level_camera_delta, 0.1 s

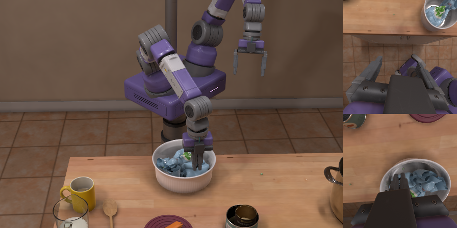R 89 1059 1326, 1 100 -5, -99 0 -11, 7. L 298 888 1682, -6 93 -37, -99 0 14, 94. Camera 1159, 0 54 84, 100 0 0

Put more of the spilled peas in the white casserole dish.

R497541498500500500499 L500500500
